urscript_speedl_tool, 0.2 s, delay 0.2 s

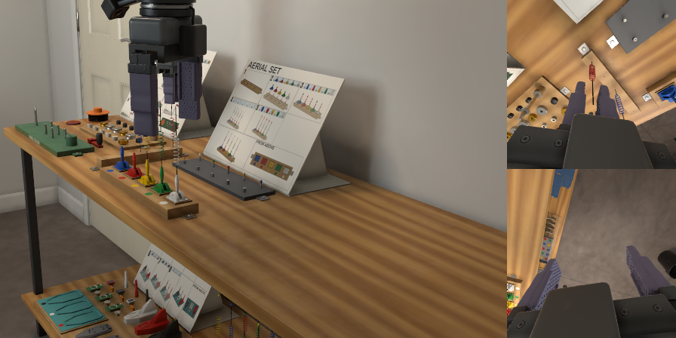R -102 168 784, 0 100 0, -40 0 -92, 94. L -219 321 1739, 0 100 0, -25 0 -97, 19. Base. Camera 1268, 1 29 96, 100 -2 0

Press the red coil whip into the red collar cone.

speedl(in_tool([0.000, 0.000, 0.000, 0.00, 0.00, 0.00]), a=5) # right
rq_move(0) # right
speedl(in_tool([-0.002, -0.001, 0.032, 0.00, 0.00, 0.00]), a=5) # left
rq_move(202) # left
set_base([0.000, 0.000, 0.00])
